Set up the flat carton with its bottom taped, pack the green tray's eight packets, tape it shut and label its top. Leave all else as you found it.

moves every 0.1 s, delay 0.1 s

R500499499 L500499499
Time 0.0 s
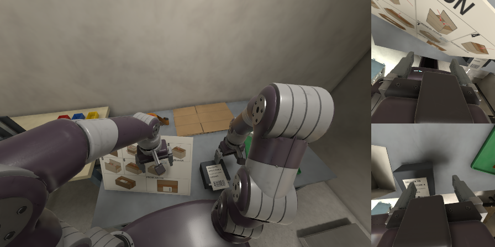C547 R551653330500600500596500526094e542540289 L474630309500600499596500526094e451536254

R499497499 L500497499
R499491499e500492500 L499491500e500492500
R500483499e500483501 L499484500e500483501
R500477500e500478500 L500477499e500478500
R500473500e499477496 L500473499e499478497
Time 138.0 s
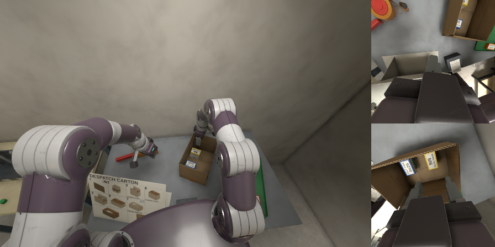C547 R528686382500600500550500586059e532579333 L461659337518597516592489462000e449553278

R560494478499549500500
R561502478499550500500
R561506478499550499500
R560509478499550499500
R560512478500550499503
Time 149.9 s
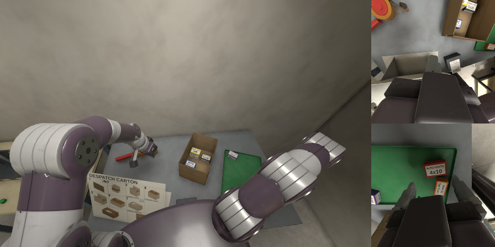C547 R605717305500600501494501400092e599590302 L460658337518597516592489462000e447552279

hold
hold
hold
hold
R501500500
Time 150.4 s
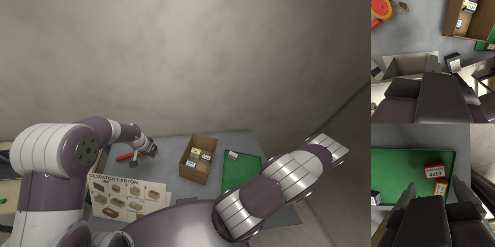C547 R607717305500600501494501400092e600590301 L461658337518597516592489462000e448552279

R501499500
hold
R500499499
hold
hold
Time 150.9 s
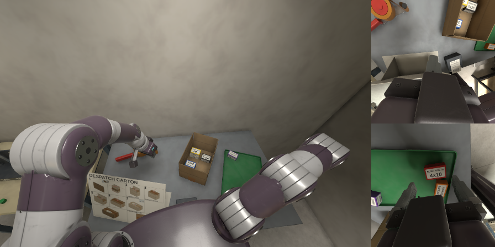C547 R607717305500600501494501400092e600590301 L460658337518597516592489462000e448552279

R497515496499501500500
R494530493499503500500
R495536494499503500500e489538493 Le500499500
R498534497
R499525499
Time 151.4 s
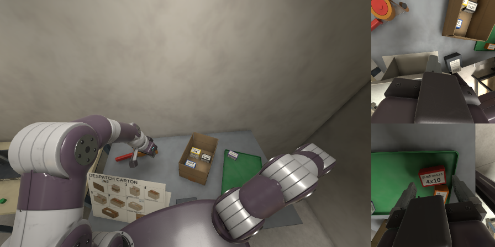C547 R606730303499600499491499400092e598604299 L460657337518597516592489462000e448551279

R499516499500500499497
R499507499
R499501499500500500497
hold
R499499500500500500497
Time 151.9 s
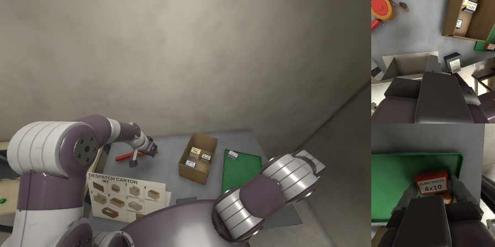C547 R606735303499600499491499400086e597609299 L460657337518597516592489462000e448551279

R500499500
R500499499500499500497
hold
R499499499500500500497
hold
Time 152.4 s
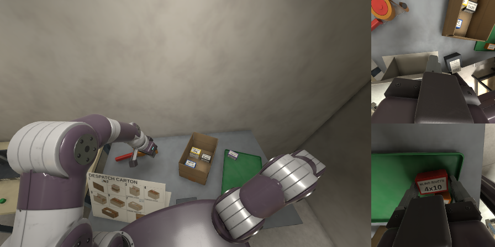C547 R606735303499600499492499400077e597609299 L460657337518597516592489462000e448551279

R499499500501500499497
hold
R500499499500500500497
hold
R500499499500500500497
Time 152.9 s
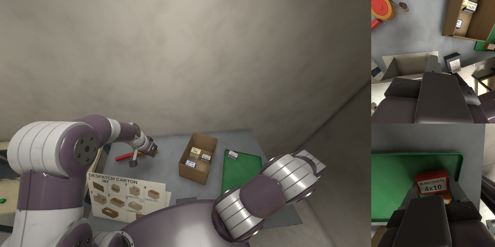C547 R606735303500600500492500400071e597609299 L460657337518597516592489462000e448551279

hold
R499499500500500500497
hold
R499499499500500500497
R499499499500500500497
R500498499500500500497
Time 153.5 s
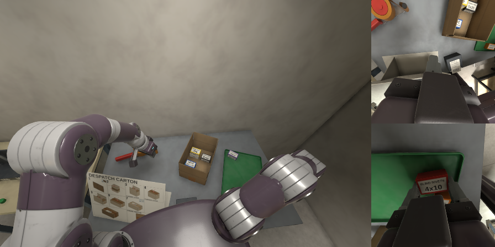C547 R606735303500600500492500400069e597609299 L460657337518597516592489462000e448551279

R500493500500500500497
R500485500500500500497
R499472499500500500497e501473501 Le500499500
R497460501500501500497e499462502 Le500500499
R486452508502505498497e481455503
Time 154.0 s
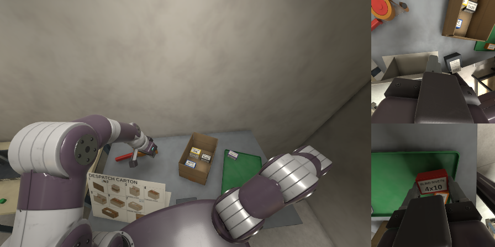C547 R606727303500600500491500400069e597603299 L460658337518597516592489462000e447552279

R473449516503510496497e458454502
R461449523503510497497e448455504
R451452528501508501497
R446455531499505503497e451460515 Le500500501
R444458532498503503497
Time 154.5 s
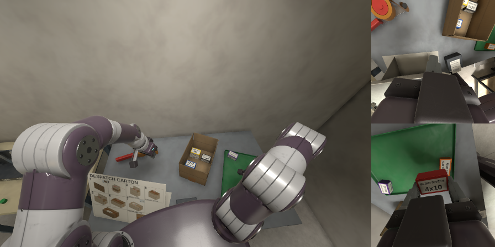C547 R585700316503600502477503403069e572575303 L461659337518597516592489462000e448553280

R442460533497501503497
R440463533497500503497
R439466534498500503497
R438469534498500503497
R436474535497501502497
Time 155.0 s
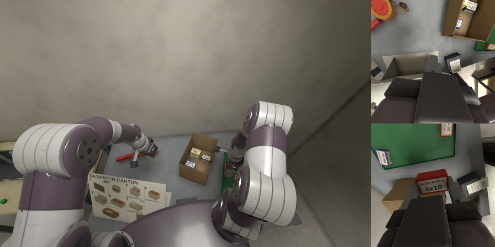C547 R557682333501600497476497403069e551563306 L461659337518597516592489462000e448553279

R435481536497503501497
R441503534500507500497
R450527530505511501497
R468528519506510501500
R487513507
